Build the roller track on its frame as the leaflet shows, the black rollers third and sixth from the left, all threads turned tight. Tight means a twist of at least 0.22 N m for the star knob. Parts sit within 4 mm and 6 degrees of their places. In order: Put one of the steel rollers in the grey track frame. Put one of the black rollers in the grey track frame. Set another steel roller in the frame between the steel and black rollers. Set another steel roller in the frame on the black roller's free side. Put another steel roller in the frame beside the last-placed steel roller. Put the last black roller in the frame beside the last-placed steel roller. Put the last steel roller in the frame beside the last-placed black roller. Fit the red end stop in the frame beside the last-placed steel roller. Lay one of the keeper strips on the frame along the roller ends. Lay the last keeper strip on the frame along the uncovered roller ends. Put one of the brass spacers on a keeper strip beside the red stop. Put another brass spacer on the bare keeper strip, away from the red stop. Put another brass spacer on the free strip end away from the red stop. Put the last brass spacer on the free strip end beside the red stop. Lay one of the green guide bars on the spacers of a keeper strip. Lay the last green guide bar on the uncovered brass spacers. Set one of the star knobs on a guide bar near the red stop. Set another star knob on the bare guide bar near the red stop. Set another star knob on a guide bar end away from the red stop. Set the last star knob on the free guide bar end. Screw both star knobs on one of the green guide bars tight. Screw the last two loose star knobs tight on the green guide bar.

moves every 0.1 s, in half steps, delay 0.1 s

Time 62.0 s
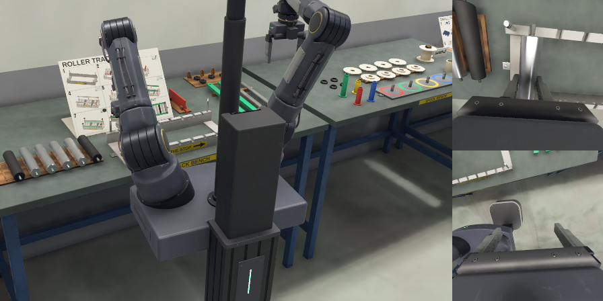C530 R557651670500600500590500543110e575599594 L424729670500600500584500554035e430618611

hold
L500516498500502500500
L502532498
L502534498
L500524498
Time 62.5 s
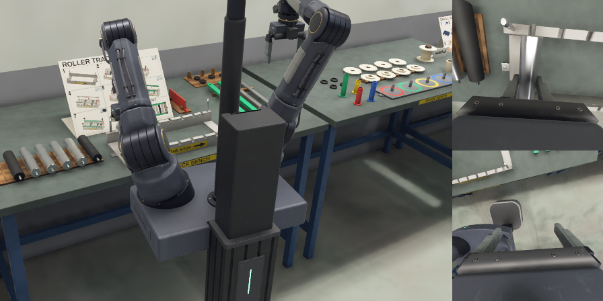C530 R557651670500600500590500543110e575599594 L424734670500600500585500553035e430621614

L498520498
L500520498
L500512498
hold
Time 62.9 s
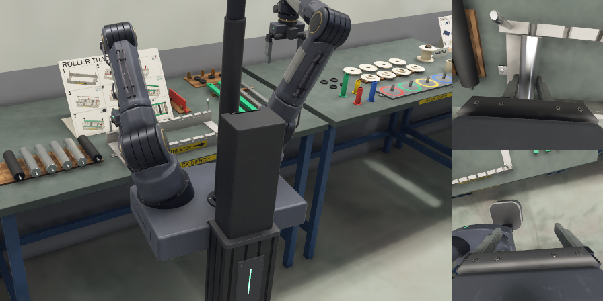C530 R557651670500600500590500543110e575599594 L424739670500600500585500553035e430623616

hold
L500498498500500500510
L500498498500500500508
hold
hold
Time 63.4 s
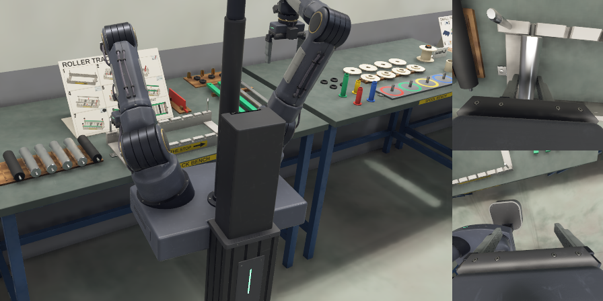C530 R557651670500600500590500543110e575599594 L424739670500600500585500553043e430623616

L500496498
L500474498
L496448496
L480434487500498500500
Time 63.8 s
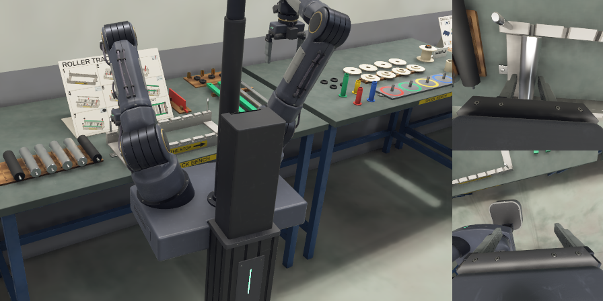C530 R557651670500600500590500543110e575599594 L424733670500600500585500553043e430620613

L461436479
L437442468500496500500
L419454460500494500500
L411468453500494500500
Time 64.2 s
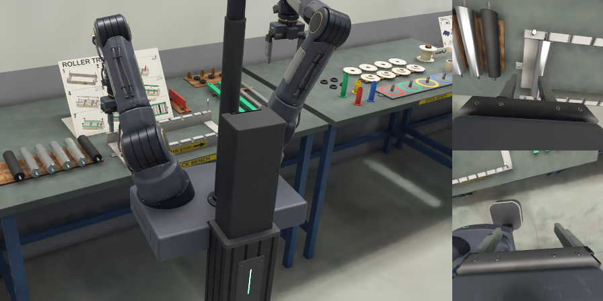C530 R557651670500600500590500543110e575599594 L414722665500600500584500555043e427615606

L409480453500494500500
L407488453
L405494455500496500500
L407502457500496500500
